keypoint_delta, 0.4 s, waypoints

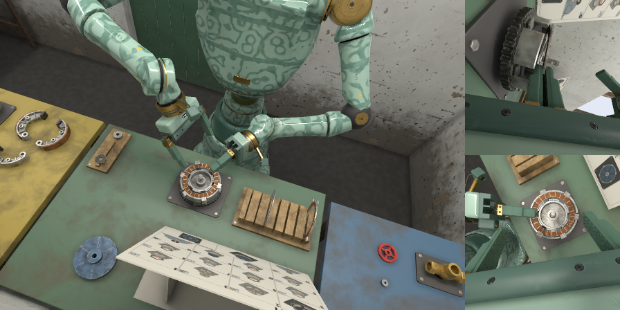R -35 616 416, 41 88 -25, -52 0 -85, 110. L 20 737 422, -73 18 -65, -13 -98 -13, 3. Base. Camera 807, 8 84 54, 99 -10 0

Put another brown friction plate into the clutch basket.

R500500500 L500500500498486498501515502 B500500500
